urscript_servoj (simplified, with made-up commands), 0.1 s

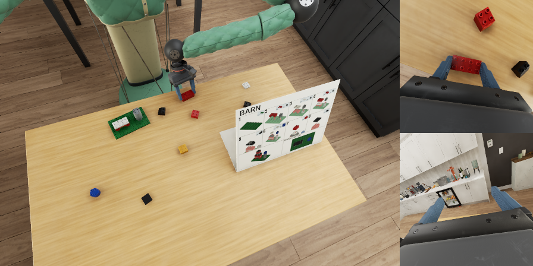R joints 55 57 -9 131 47 -76 -136, 689 -381 677, 99 15 -7, 14 -98 -14, 110. L joints 80 40 -117 138 -146 87 118, 511 105 21, 46 7 -89, 16 -99 0, 62. Torso joints 678. Camera 1038 -111 857, -35 21 -91, 39 92 6
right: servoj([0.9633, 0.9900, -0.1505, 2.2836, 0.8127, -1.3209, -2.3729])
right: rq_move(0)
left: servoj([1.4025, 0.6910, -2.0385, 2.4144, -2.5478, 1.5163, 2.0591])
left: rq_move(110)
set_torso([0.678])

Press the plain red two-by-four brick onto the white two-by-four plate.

left: servoj([1.4057, 0.6913, -2.0354, 2.4176, -2.5422, 1.5191, 2.0583])
left: rq_move(137)
